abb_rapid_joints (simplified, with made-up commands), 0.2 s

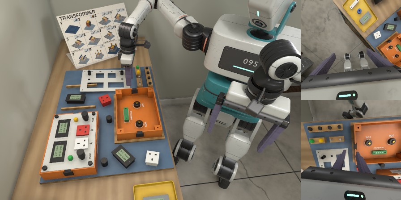R joints 72 128 -76 134 -82 82 -106, 185 -481 106, 1 1 -100, 92 38 1, 41. L joints 119 13 -92 80 -62 100 -111, 440 22 294, 0 0 -100, 0 -100 0, 128. Torso joints 318. Base. Camera 846 -59 771, -63 -29 -72, -45 89 4
T_ROB_R: MoveAbsJ [71.7,127.8,-75.6,133.6,-81.7,81.7,-105.9], v10, fine, tool0;
T_ROB_R: g_MoveTo 41.3;
T_ROB_L: MoveAbsJ [119.5,12.8,-91.7,79.9,-62.4,99.5,-110.9], v10, fine, tool0;
T_ROB_L: g_MoveTo 128.0;
Set_torso [318.4];
Set_base [0.0,0.0,0.0];

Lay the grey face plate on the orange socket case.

T_ROB_R: MoveAbsJ [71.1,129.4,-76.3,130.4,-81.4,80.7,-101.2], v150, fine, tool0;
Set_base [0.2,0.0,0.0];
